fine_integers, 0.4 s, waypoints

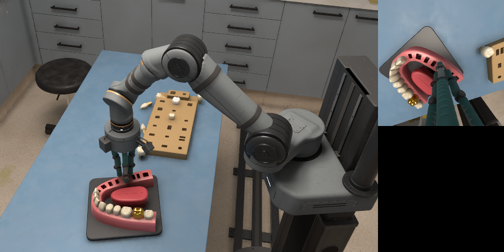R 548 -75 925, 1 0 -100, 11 -99 0, 24. Base. Camera 505 818 1869, -13 -76 -64, -99 12 5
54796,-7452,92473,31340,1665,83,2379,0,0,0

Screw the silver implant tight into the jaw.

54812,-7515,92560,27698,14808,-22,2378,12,32,-3
